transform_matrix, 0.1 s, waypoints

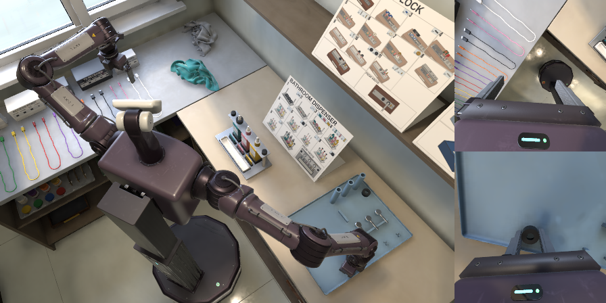R 157 -703 799, 0 0 -100, 98 -22 0, 35. L 398 441 1180, 0 0 -100, 0 -100 0, 110. Base. Camera -271 -475 2190, 44 28 -86, 44 -89 -6
right matrix: 0.218 0.976 -0.003 0.157 0.976 -0.218 -0.001 -0.703 -0.001 -0.003 -1.000 0.799; gripper: 0.035
left matrix: 1.000 0.001 -0.002 0.398 0.001 -1.000 0.000 0.441 -0.002 0.000 -1.000 1.180; gripper: 0.110
base: 0.000 0.000 0.000

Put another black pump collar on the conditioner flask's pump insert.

right matrix: 0.225 0.974 -0.001 0.157 0.974 -0.225 -0.003 -0.703 -0.003 0.000 -1.000 0.803; gripper: 0.000
left matrix: 1.000 0.001 -0.001 0.398 0.001 -1.000 -0.001 0.442 -0.001 0.001 -1.000 1.180
